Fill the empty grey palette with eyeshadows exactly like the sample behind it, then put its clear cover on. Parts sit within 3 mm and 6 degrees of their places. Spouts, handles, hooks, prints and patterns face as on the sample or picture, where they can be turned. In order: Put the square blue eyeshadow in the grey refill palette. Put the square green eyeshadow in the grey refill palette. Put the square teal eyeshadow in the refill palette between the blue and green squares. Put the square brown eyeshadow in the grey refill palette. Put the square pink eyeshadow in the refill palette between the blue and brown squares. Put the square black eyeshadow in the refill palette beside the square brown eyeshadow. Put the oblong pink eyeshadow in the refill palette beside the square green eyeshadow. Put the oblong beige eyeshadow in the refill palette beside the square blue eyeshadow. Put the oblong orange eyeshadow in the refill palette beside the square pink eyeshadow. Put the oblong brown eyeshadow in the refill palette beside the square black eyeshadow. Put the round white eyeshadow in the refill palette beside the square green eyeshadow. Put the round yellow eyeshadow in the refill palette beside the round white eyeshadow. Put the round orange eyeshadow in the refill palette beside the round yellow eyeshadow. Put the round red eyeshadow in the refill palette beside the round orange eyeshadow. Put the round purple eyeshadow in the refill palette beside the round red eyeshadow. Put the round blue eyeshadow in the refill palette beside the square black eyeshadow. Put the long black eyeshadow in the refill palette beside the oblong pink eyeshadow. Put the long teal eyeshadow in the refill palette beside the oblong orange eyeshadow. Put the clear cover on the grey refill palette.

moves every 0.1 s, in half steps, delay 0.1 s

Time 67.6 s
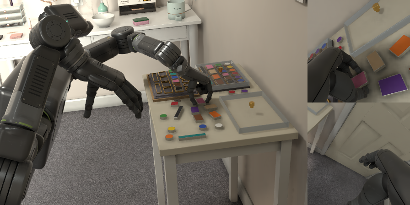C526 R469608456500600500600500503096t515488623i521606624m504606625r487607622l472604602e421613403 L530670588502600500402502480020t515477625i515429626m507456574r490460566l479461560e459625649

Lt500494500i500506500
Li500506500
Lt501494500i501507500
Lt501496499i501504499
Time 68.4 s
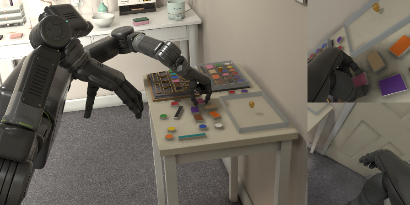C526 R469608456500600500600500503096t515488623i521606624m504606625r487607622l472604602e421613403 L530670588502600500402502480013t515474625i515435626m507456572r490460564l479461558e459625649

L477444544m500500497r500500497
L457452577500502500500m500500497l500500498e437486553
L444470602500502500500i502510497m500500497r500500497l500500498e416498567
L441484610500504500500e403510569
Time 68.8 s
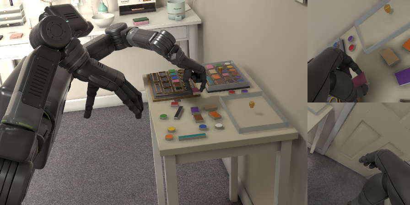C526 R469608456500600500600500503096t515488623i521606624m504606625r487607622l472604602e421613403 L525661598502600500402502481013t515473624i515435626m507456569r491460561l479461555e453622654

L441494612m500500497r500499497l500499498e398520565
L441494612e395522556
L439492612500502500500m500500497l500499498e392522548
L438492614500504500500m500500497r499499498e389524539
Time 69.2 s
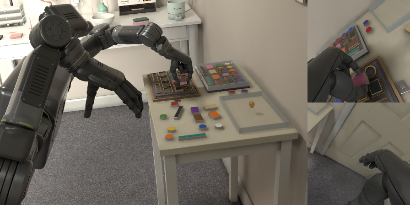C526 R469608456500600500600500503096t515488623i521606624m504606625r487607622l472604602e421613403 L514659619503600500401503483013t515473624i516435625m507456566r491459558l479460553e433625667

L439494612
L441494612500504502500
L441498608m500499499r500498499l500499499
L446502602
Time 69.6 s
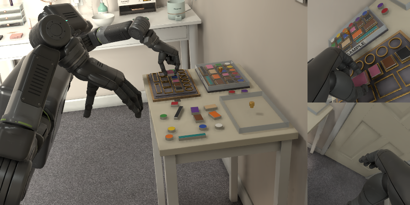C526 R469608457500600500600500503096t515488623i521606624m504606625r487607622l472604602e421613403 L503659640502600500401502486013t515473624i516435625m507456563r490458556l479459551e412630673

L459514576
L475526545502502500500
L488522519
hold
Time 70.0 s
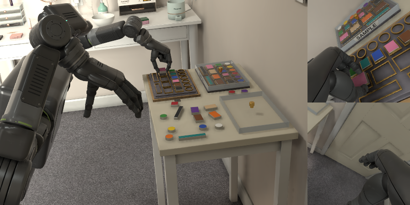C526 R469608457500600500600500503096t515488623i521606624m504606625r487607622l472604602e421613403 L496662654502600500401502487013t515473624i516435625m507455562r490457556l478459551e398633674

hold
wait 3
L500496496
hold
hold
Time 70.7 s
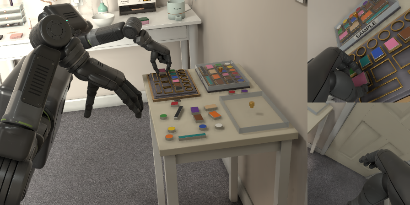C526 R469608457500600500600500503096t515488623i521606624m504606625r487607622l472604602e421613403 L496663654502600501401502487013t515473624i516435625m507455562r490457556l478459551e397633674

hold
L498500502498498500500
L498504504
L498508504
L498508500
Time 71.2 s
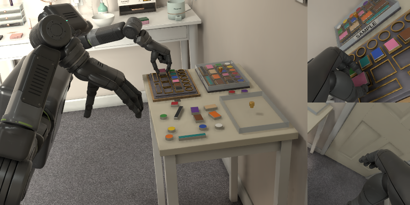C526 R469608457500600500600500503096t515488623i521606624m504606625r487607622l472604602e421613403 L496663654502600500401502486013t515473624i516435625m507455562r490457556l478459551e397633674

L498506498
hold
L498498500500500498500
hold
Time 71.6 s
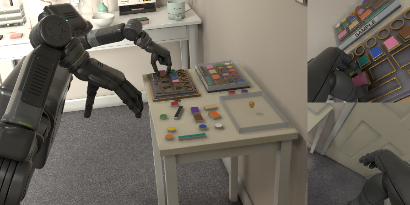C526 R469608457500600500600500503096t515488623i521606624m504606625r487607622l472604602e421613403 L496665654502600500401502486013t515473624i516435625m507455562r490457556l478459551e397633674

hold
hold
Lt501495499i500505499
Lt500499500i500501500
Lt500501500i500499500
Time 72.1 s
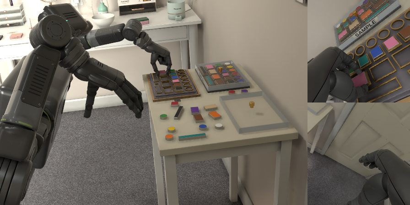C526 R469608457500600500600500503096t515488623i521606624m504606625r487607622l472604602e421613403 L496665654503600500401503486014t515473624i515435625m507455562r490457556l478459551e397633674

Lt500502500i501498500
Lt500502500i500498500
Lt500503500i500498500
Lt500504500i500498500
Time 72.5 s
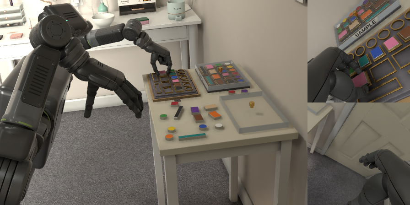C526 R469608457500600500600500503096t515488623i521606624m504606625r487607622l472604602e421613403 L496665654503600500401503486016t515475624i516432626m507455562r490457556l478459551e397633674

Lt500504500
Lt500504500i500497500
Lt500505500
hold
Li500497500
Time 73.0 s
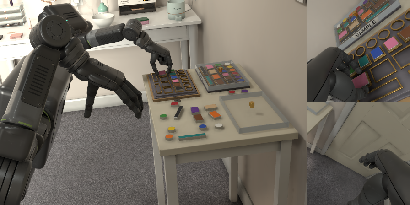C526 R469608457500600500600500503096t515488623i521606624m504606625r487607622l472604602e421613403 L496664654503600500401503486018t515476624i516432625m507455562r490457556l478459551e397633674

Lt500505501
Li500497500
Lt499506501
Lt499501500i499499500m499502512r500503510l501502509
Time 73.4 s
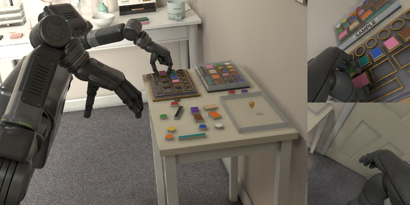C526 R469608457500600500600500503096t515488623i521606624m504606625r487607622l472604602e421613403 L496664654503600500401503486019t516477624i516431625m507455562r490457556l478459551e397633674

L498496500t500495499i500504499m499502510r500503509l501502507
L498492500t500493499i500507499m500500504r500501503l500501503
L498488500m500500497r500500497l500500498
L500486498t499504501i499496501m500500502r500500502l500500502
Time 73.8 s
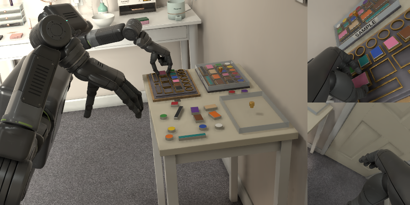C526 R469608457500600500600500503096t515488623i521606624m504606625r487607622l472604602e421613403 L496664654502600500401502486013t515473623i516434624m506457571r490460563l479461557e397633674

L506478487500506500500m500499503r500500505l501501503
L515472472500514500500m500499504
L528474451500526500500t500502500m500500502r500500502l500500502
L536486436500534500500
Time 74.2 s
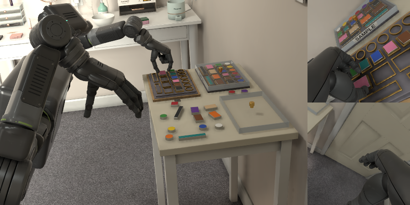C526 R469608457500600500600500503096t515488623i521606624m504606625r487607622l472604602e421613403 L497661652503600500401503490018t514477624i515430625m506456572r490460566l479461559e399633674

L541494426500540500500m500500501
L541498426500542500500
L543498426500544500500
L543498428500542498500e564484489
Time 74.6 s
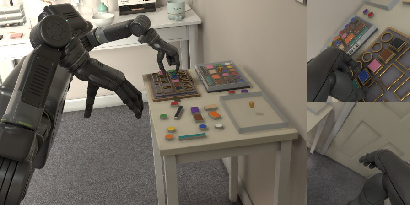C526 R469608457500600500600500503096t515488623i521606624m504606625r487607622l472604602e421613403 L505659639502600499401502515019t515477624i515430625m506456574r490460566l479461560e410631673

L541498426500542498500e564482485
L541498426500542498500e567482482
L541498426500542500500
L541500426500542500500
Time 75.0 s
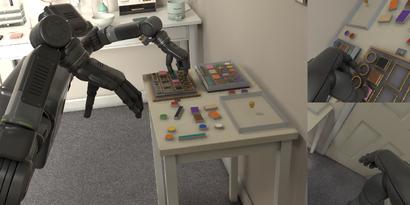C526 R469608456500600500600500503096t515488623i521606624m504606625r487607622l472604602e421613403 L513659625502600499409502542019t515477624i515430625m506456574r490460566l479461560e422628671

L541498428500542500500
L541498428500542500500
L543496428498542498500
L541498426498542498500e580494453
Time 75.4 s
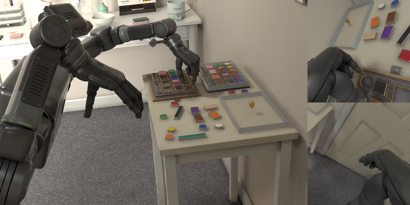C526 R469608456500600500600500503096t515488623i521606624m504606625r487607622l472604602e421613403 L521659611501600499425502566019t515477624i515430625m506456574r490460566l479461560e437626665

L541500426500542500500e577494449
L541498426500542500500
L541498428500542500500
L541498428500542498500
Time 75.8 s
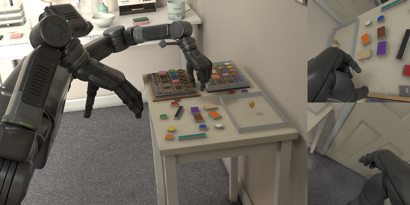C526 R469608456500600500600500503096t515488623i521606624m504606625r487607622l472604602e421613403 L530660596501600498446502584019t515477624i515430625m506456574r490460566l479461560e452626655

L541502426500542498500
L540508430500540498500
L530520447500530500500
L518528468500516500500
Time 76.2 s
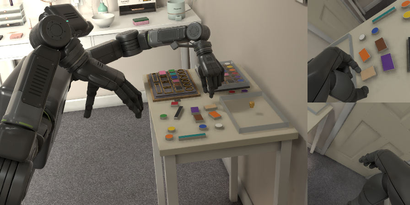C526 R469608456500600500600500503096t515488623i521606624m504606625r487607622l472604602e421613403 L538660582501600498471502596019t515477624i515430625m506456574r490460566l479461560e466627641

L506522487e512506483
L500510498
L500498502500500498500
hold
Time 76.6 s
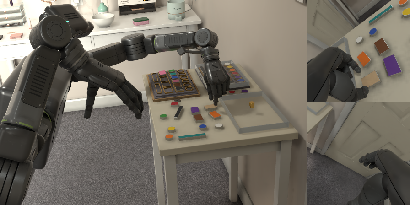C526 R469608456500600500600500503096t515488623i521606624m504606625r487607622l472604602e421613403 L540665578500600498478502598019t515477624i515430625m506456574r490460566l479461560e469628636

L498498502
L498504502
L498516504
L498526504
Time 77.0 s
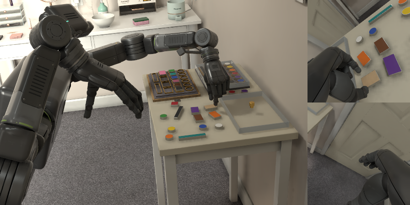C526 R469608456500600500600500503096t515488623i521606624m504606625r487607622l472604602e421613403 L540665578501600498479502598019t515477624i515430625m506456574r490460566l479461560e469628636

L498526504
L498518502498500500500
L498510502
hold
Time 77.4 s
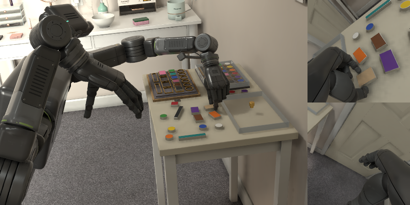C526 R469608456500600500600500503096t515488623i521606624m504606625r487607622l472604602e421613403 L540670578501600498479502598019t515477624i515430625m506456574r490460566l479461560e469631637

hold
Lt500496500i500504500
hold
Li500505500
L498500500t500496500i500505500
